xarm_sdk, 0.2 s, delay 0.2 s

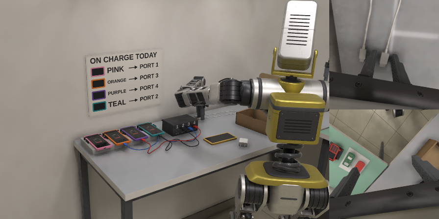R 290 -281 1139, 0 0 -100, 0 100 0, 110. L 556 326 835, 6 -10 -99, -86 -51 0, 30. Base. Camera -1275 361 1518, 94 9 -33, 10 -99 2
right.set_servo_cartesian([290.2, -280.7, 1138.7, 179.9, 0.0, 180.0])
right.set_gripper_position(850)
left.set_servo_cartesian([556.2, 326.1, 835.0, -180.0, -6.9, -59.2])
left.set_gripper_position(233)
base.move(0.0, 0.0, 0.0)

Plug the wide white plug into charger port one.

right.set_servo_cartesian([290.1, -280.7, 1138.7, 180.0, 0.0, 180.0])
left.set_servo_cartesian([556.1, 326.4, 834.7, -179.9, -6.8, -59.2])
left.set_gripper_position(2)
base.move(-0.1, 0.0, 0.0)
